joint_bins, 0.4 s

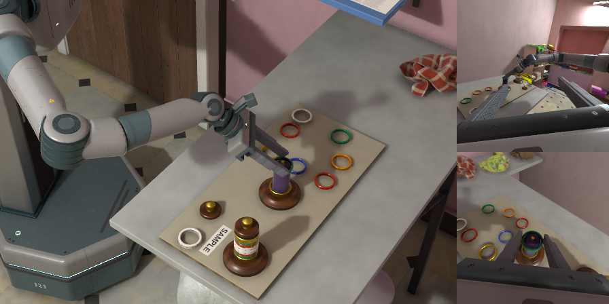R joints 83 49 -94 98 -131 47 53, 799 -268 135, 71 17 -69, 23 -97 0, 54. L joints 68 74 -76 127 -14 26 -68, 498 147 318, 21 -98 -7, -92 -22 32, 128. Torso joints 686. Camera 988 -1554 1510, -17 67 -72, 97 26 1

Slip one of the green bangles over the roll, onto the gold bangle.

114 124 125 120 111 117 137 99 128 128 128 128 128 128 128 255 128
